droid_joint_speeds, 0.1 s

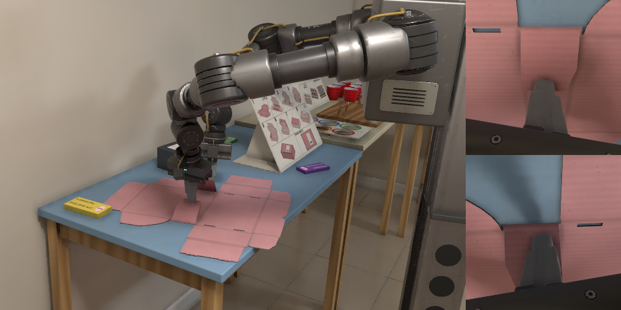R joints 80 11 -118 75 -48 3 56, 550 -78 39, -1 21 -98, -98 -17 -3, 0. L joints 77 16 -107 75 -55 1 45, 559 96 56, -1 -23 -97, 97 -23 4, 0. Torso joints 837. Base. Camera 201 1337 629, 19 -93 -33, -98 -21 5

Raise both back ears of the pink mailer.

[-0.02, 0.02, 0.00, -0.02, 0.03, 0.01, -0.03, 1.00, 0.00, -0.03, 0.00, -0.01, -0.02, -0.01, 0.02, 0.95, 0.007, 0.003, 0.000, 0.01]
